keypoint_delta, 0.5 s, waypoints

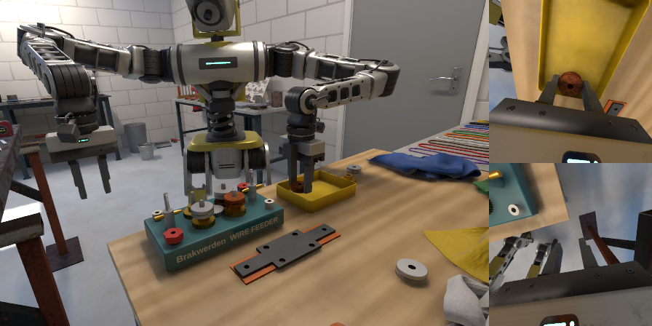R -313 216 507, 0 100 0, -84 0 -55, 33. L 128 282 638, 0 100 1, 54 0 -84, 43. Base. Camera 327, -1 32 95, 100 5 0

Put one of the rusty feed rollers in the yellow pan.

R500500500500499500500499501 L501526501494500507505501490 B500500500
